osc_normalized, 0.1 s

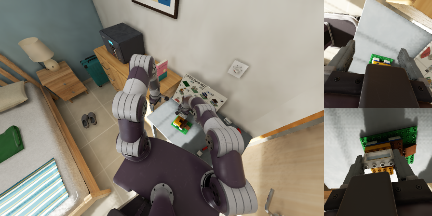R 493 66 94, -1 -1 -100, -23 -97 1, 63. L 422 285 203, 1 0 -100, 100 -9 1, 94. Base. Camera 6 32 936, 48 23 -85, 43 -90 0

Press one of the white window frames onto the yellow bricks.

[0.004, -0.001, -0.006, 0.009, -0.002, 0.000, -0.13, 0.000, 0.000, 0.000, 0.000, 0.000, 0.000, -1.00, 0.000, 0.000, 0.000]
